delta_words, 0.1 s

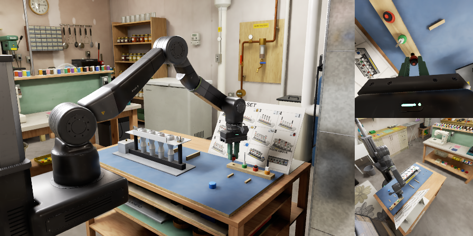R 234 460 1229, 0 100 0, -91 0 -42, 19. Base. Camera 524, 0 22 97, 100 2 0

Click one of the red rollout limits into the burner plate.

R left 27 up 36 away 7 ccw 12 close 5
